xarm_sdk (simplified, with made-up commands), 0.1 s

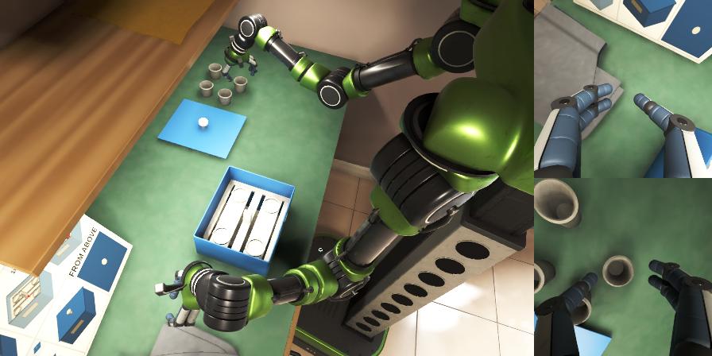R 716 -333 79, 3 -33 -94, -64 -73 23, 71, tips 0 -45 146, 12 44 147, -12 43 147. L 398 497 141, 36 31 -88, 64 -77 -1, 30, tips 0 24 145, 12 -23 147, -12 -23 146. Base. Camera 183 618 934, 21 -54 -81, -88 -47 9
right.set_servo_cartesian([715.6, -332.6, 78.6, 166.0, -13.7, -38.2])
right.set_gripper_position(479)
right.move_thumb(0.0, -44.8, 145.6)
right.move_index(11.5, 43.6, 146.8)
right.move_middle(-11.5, 43.3, 146.8)
left.set_servo_cartesian([398.3, 497.1, 141.4, -179.4, -28.5, 39.8])
left.set_gripper_position(199)
left.move_thumb(0.0, 23.9, 145.5)
left.move_index(11.5, -22.8, 146.8)
left.move_middle(-11.5, -22.7, 146.3)
base.move(0.0, 0.0, 0.0)

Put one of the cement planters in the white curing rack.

right.set_servo_cartesian([715.1, -332.9, 54.5, 166.0, -13.7, -38.6])
right.set_gripper_position(468)
right.move_thumb(0.0, -42.9, 145.6)
right.move_index(11.5, 41.7, 146.8)
right.move_middle(-11.5, 41.5, 146.8)
left.set_servo_cartesian([398.2, 497.0, 141.5, -179.3, -28.5, 39.7])
left.set_gripper_position(198)
left.move_thumb(0.0, 23.5, 145.4)
left.move_index(11.5, -22.8, 146.7)
left.move_middle(-11.5, -22.0, 146.1)
base.move(-0.1, 0.1, 0.0)
